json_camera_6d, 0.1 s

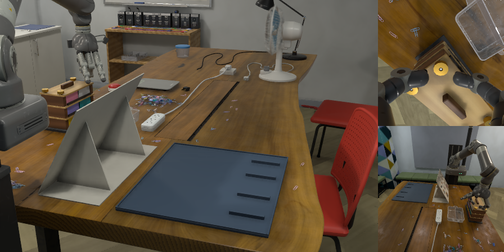R -417 -204 1769, 0 94 35, 47 31 -82, 34, tips 0 -30 158, 30 125 157, 0 28 160, -30 125 157. Base. Camera 609, 0 -94 -35
{"arm": {"position": [-0.417, -0.204, 1.769], "rotation": [0.880, -0.165, 0.445, 0.475, 0.311, -0.823], "gripper": 0.034, "thumb": [0.000, -0.030, 0.158], "index": [0.030, 0.125, 0.157], "middle": [0.000, 0.028, 0.160], "ring": [-0.030, 0.125, 0.157]}, "base": [0.000, 0.000, 0.000]}

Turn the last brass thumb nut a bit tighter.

{"arm": {"position": [-0.426, -0.206, 1.743], "rotation": [0.762, -0.226, 0.607, 0.648, 0.270, -0.713], "gripper": 0.034, "thumb": [0.000, -0.030, 0.158], "index": [0.030, 0.124, 0.157], "middle": [0.000, 0.028, 0.160], "ring": [-0.030, 0.125, 0.157]}, "base": [0.000, 0.000, 0.000]}
